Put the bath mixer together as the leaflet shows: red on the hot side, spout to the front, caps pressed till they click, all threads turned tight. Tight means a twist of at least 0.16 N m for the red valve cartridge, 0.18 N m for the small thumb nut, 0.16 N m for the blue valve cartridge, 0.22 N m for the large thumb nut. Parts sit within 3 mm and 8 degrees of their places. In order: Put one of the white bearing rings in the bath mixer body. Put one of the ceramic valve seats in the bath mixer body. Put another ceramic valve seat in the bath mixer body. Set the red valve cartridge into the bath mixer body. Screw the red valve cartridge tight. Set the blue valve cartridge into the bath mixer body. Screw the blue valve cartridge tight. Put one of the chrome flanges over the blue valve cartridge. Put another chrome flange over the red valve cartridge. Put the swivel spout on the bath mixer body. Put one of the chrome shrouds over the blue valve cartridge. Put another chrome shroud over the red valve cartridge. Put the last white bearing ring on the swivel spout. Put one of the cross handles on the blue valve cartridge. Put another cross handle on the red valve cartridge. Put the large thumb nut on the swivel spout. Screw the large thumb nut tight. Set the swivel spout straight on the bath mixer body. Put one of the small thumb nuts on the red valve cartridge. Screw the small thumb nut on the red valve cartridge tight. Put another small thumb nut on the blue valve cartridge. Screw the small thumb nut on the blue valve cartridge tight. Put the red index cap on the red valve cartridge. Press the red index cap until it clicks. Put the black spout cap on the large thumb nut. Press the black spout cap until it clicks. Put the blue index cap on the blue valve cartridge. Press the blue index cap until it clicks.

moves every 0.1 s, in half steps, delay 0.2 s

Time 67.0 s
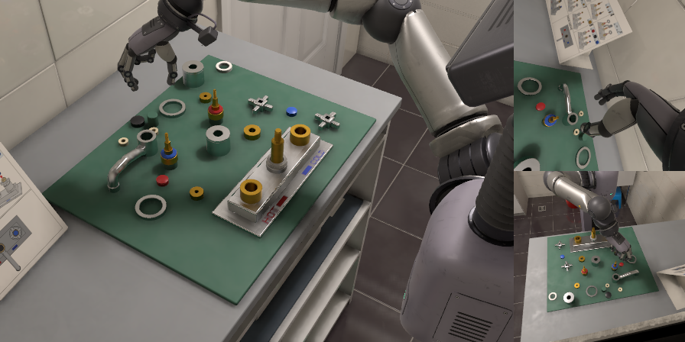C544 R460655461500600499401500487047t512509605i520569605m505569605r491534556e555623462

hold
hold
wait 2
Rt500499500i499502500m500499500
Rt500494501i498508501m499487494
Rt500487500i495514500m499475481
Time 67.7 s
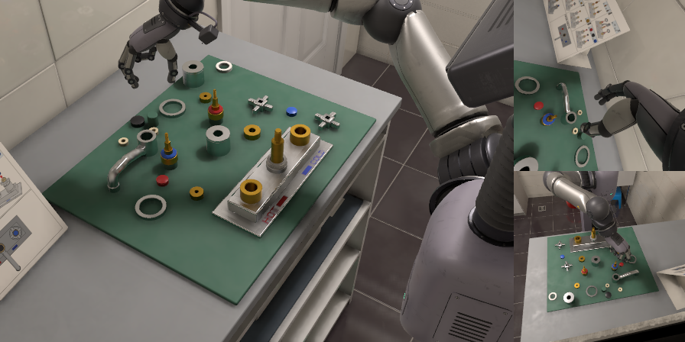C544 R460655462500600499401500487048t512509605i519570605m505568605r491534556e555623462

Rt501483499i495516499m500471468
Rt500486498i495512498m501481468
Rt500492498m501492479
hold
Rm500499495
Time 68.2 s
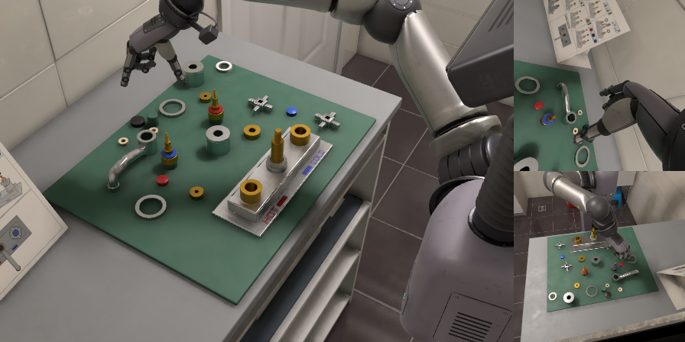C544 R460655462500600499401500487059t513491604i513588604m505537568r491534556e555623462

Rm500500496
hold
hold
R498500500t500502501i500499501
R487514503t501509500i500492499
R473534510t501514495i500488494
